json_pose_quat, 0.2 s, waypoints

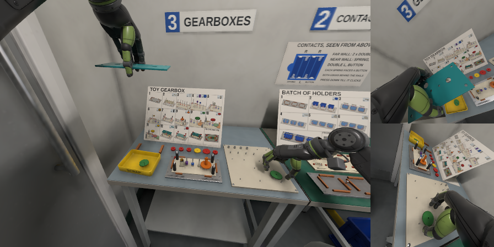R 273 -509 33, 1 2 -100, 91 41 2, 53, tips 15 13 124, 24 80 125, 6 81 125, -10 41 66, -22 39 59. L 524 -85 395, -1 0 -100, -90 43 1, 76, tips 15 -3 125, 21 -94 126, 4 -93 125, -12 -93 122, -28 -97 106. Base. Camera 102 -42 446, 79 -37 -50, -42 -91 0
{"right": {"position": [0.273, -0.509, 0.033], "rotation": [0.001, 0.545, 0.838, 0.011], "gripper": 0.053, "thumb": [0.015, 0.013, 0.124], "index": [0.024, 0.080, 0.125], "middle": [0.006, 0.081, 0.125], "ring": [-0.010, 0.041, 0.066], "little": [-0.022, 0.039, 0.059]}, "left": {"position": [0.524, -0.085, 0.395], "rotation": [0.003, 0.535, -0.845, -0.001], "gripper": 0.076, "thumb": [0.015, -0.003, 0.125], "index": [0.021, -0.094, 0.126], "middle": [0.004, -0.093, 0.125], "ring": [-0.012, -0.093, 0.122], "little": [-0.028, -0.097, 0.106]}, "base": [0.000, 0.000, 0.000]}

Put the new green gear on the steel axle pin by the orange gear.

{"right": {"position": [0.271, -0.515, 0.033], "index": [0.024, 0.081, 0.125], "ring": [-0.010, 0.041, 0.065], "little": [-0.021, 0.039, 0.059]}, "left": {"rotation": [0.003, 0.532, -0.847, -0.005], "gripper": 0.062, "thumb": [0.015, -0.016, 0.126], "index": [0.021, -0.084, 0.127], "ring": [-0.012, -0.090, 0.122], "little": [-0.028, -0.095, 0.108]}}
